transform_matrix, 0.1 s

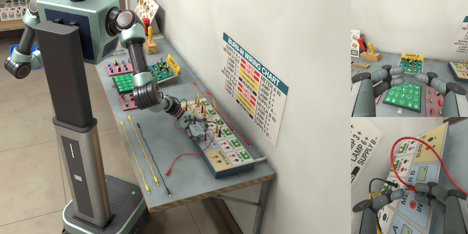R 154 -570 83, 8 -81 -58, -79 31 -54, 18, tips 0 -18 130, 12 18 131, -12 17 130. L 422 147 324, 77 -54 -33, -57 -82 0, 18, tips 0 18 130, 12 -17 130, -12 -17 130. Base. Camera -1162 -1038 1197, 73 35 -59, 43 -90 0
right matrix: -0.612 -0.787 0.077 0.154 -0.494 0.305 -0.814 -0.570 0.617 -0.536 -0.576 0.083; gripper: 0.018; thumb: 0.000 -0.018 0.130; index: 0.012 0.018 0.131; middle: -0.012 0.017 0.130
left matrix: 0.268 -0.575 0.773 0.422 -0.188 -0.818 -0.543 0.147 0.945 0.000 -0.328 0.324; gripper: 0.018; thumb: 0.000 0.018 0.130; index: 0.012 -0.017 0.130; middle: -0.012 -0.017 0.130
base: 0.000 0.000 0.000

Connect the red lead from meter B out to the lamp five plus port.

right matrix: -0.612 -0.787 0.076 0.156 -0.493 0.305 -0.815 -0.554 0.618 -0.536 -0.575 0.109; middle: -0.012 0.017 0.131
left matrix: 0.268 -0.575 0.773 0.422 -0.189 -0.818 -0.543 0.147 0.945 -0.001 -0.328 0.323; gripper: 0.019; thumb: 0.000 0.019 0.129; index: 0.012 -0.017 0.131; middle: -0.012 -0.017 0.131
